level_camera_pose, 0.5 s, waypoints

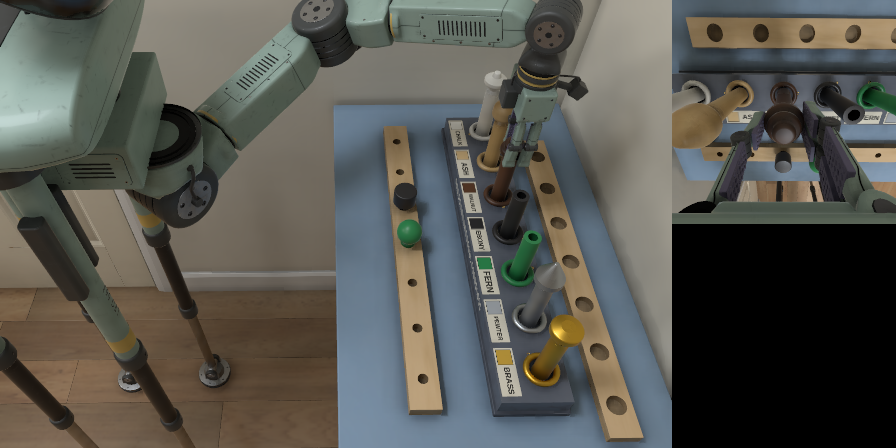R 314 721 749, 1 100 0, 2 0 -100, 43. Base. Camera 901, 0 78 62, 100 0 0
R578680437501600500502500400043 B500500500

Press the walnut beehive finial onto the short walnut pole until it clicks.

R579682437500600500502500400061
